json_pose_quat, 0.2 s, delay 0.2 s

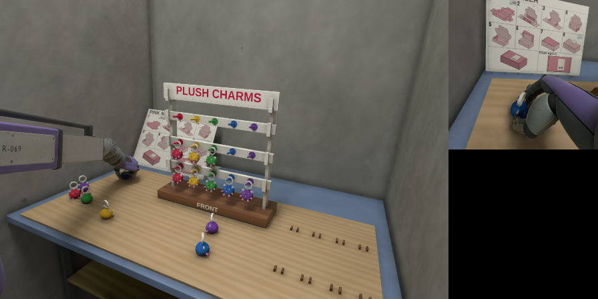R 785 407 32, 17 47 -87, 95 -32 1, 31, tips 15 25 121, 24 71 123, 6 71 123, -8 30 74, -17 31 65. Base. Camera 16 -500 515, 84 46 -30, 49 -87 4
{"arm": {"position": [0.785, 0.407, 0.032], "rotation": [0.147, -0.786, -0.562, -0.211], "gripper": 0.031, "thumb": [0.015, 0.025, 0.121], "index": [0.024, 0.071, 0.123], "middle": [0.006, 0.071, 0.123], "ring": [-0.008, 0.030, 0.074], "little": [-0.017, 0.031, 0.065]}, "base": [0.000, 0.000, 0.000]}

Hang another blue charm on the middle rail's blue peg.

{"arm": {"position": [0.784, 0.406, 0.041], "gripper": 0.016, "thumb": [0.016, 0.035, 0.118], "index": [0.023, 0.064, 0.122], "middle": [0.006, 0.065, 0.121], "ring": [-0.008, 0.028, 0.068], "little": [-0.016, 0.031, 0.059]}}
